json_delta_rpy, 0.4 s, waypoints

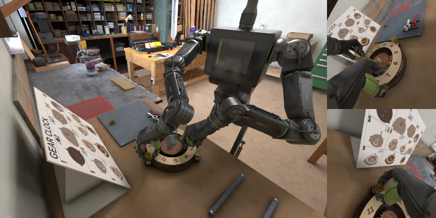R 633 -39 909, -1 0 -100, 57 -82 0, 25, tips 15 27 124, 24 66 125, 6 67 125, -10 43 56, -22 42 51. L 467 48 895, 2 -2 -100, -63 78 -2, 26, tips 15 -27 124, 24 -67 125, 6 -68 125, -10 -43 56, -22 -42 51. Base. Camera 886 252 1362, -63 -55 -54, -67 74 2

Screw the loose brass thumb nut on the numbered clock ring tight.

{"right": {"position": {"x": 0.1, "y": -0.9, "z": -0.3}, "rotation": {"roll": 0.1, "pitch": 0.0, "yaw": 30.6}, "grip": 0.33, "thumb": {"thumb_x": 0.3, "thumb_y": -2.6, "thumb_z": 0.0}, "index": {"index_x": -0.1, "index_y": 3.8, "index_z": 0.0}, "middle": {"middle_x": 0.1, "middle_y": 3.5, "middle_z": 0.0}, "ring": {"ring_x": 0.0, "ring_y": -1.1, "ring_z": 5.7}, "little": {"little_x": 0.8, "little_y": -3.1, "little_z": 6.1}}, "left": {"position": {"x": 0.0, "y": 0.1, "z": 0.0}, "rotation": {"roll": 0.5, "pitch": 0.4, "yaw": 0.1}, "grip": 0.12, "thumb": {"thumb_x": 2.0, "thumb_y": -16.5, "thumb_z": -4.1}, "index": {"index_x": -0.9, "index_y": 8.3, "index_z": -2.2}, "middle": {"middle_x": -0.5, "middle_y": 7.0, "middle_z": -2.6}, "ring": {"ring_x": -0.1, "ring_y": -0.2, "ring_z": -0.1}, "little": {"little_x": 0.7, "little_y": 0.9, "little_z": 0.5}}, "base": {"forward": -0.4, "left": -0.6, "turn_left": 0.0}}
